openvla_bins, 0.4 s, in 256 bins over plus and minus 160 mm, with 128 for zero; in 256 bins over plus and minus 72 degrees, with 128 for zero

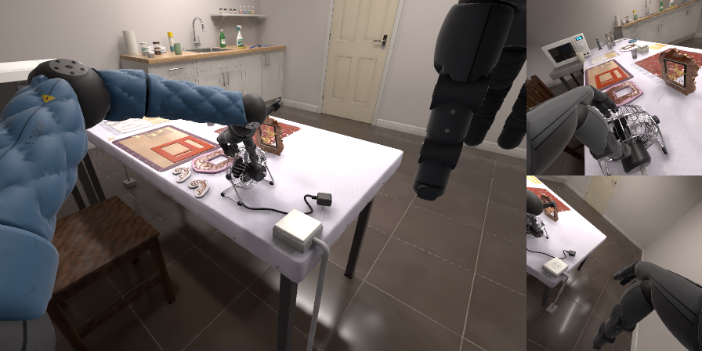R 141 -21 196, 0 86 51, 65 -39 65, 96, tips 17 -13 122, 29 106 124, 6 107 125, -18 107 121. L -58 -58 740, 19 66 73, 75 38 -54, 61, tips 17 -5 124, 27 -82 125, 6 -83 124, -13 -42 57. Camera 1214, 0 -86 -51

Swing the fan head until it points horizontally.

128 128 128 128 128 128 255 128 128 128 128 128 128 128 128 128 128 128 128 127 126 129 125 129 126 127 127 146 129 129 119 129 128 121 129 128 128 128
